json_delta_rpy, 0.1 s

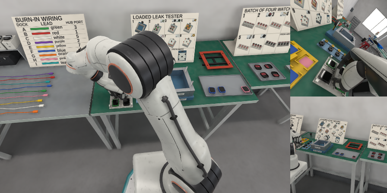R 506 235 27, -1 -1 -100, -2 -100 1, 21, tips 21 36 176, 21 95 178, 9 61 96, -14 58 86, -30 57 78. Base. Head -6 54. Camera 14 150 673, 59 -6 -81, -10 -99 0

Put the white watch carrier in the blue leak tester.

{"arm": {"grip": 0.04, "middle": {"middle_x": 0.1, "middle_y": -0.1, "middle_z": -1.6}, "ring": {"ring_x": 0.1, "ring_y": 0.3, "ring_z": -1.2}, "little": {"little_x": -0.1, "little_y": 0.3, "little_z": -1.0}}}
